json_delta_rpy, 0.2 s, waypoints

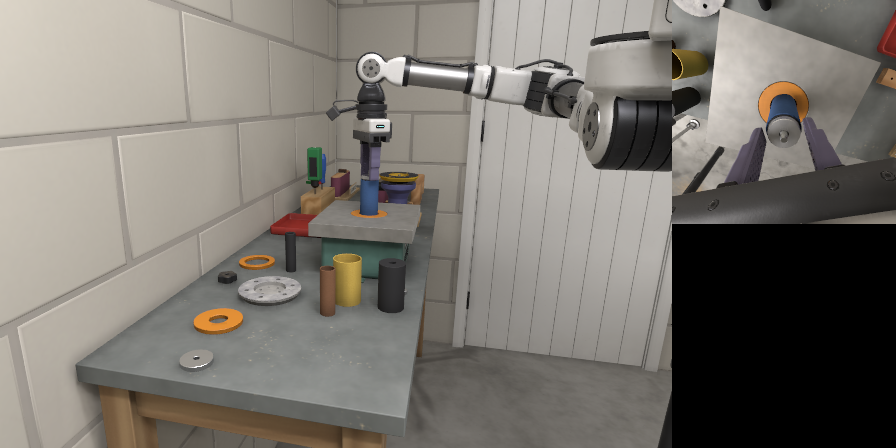R 744 -182 218, 0 0 -100, 79 -62 0, 44. Base. Camera 205 700 377, 56 -78 -26, -81 -58 0

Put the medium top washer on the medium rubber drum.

{"arm": {"position": {"x": 0.0, "y": 0.0, "z": 0.6}, "rotation": {"roll": 0.0, "pitch": 0.1, "yaw": 0.0}, "grip": 0.42}, "base": {"forward": 0.1, "left": 0.0, "turn_left": 0.0}}
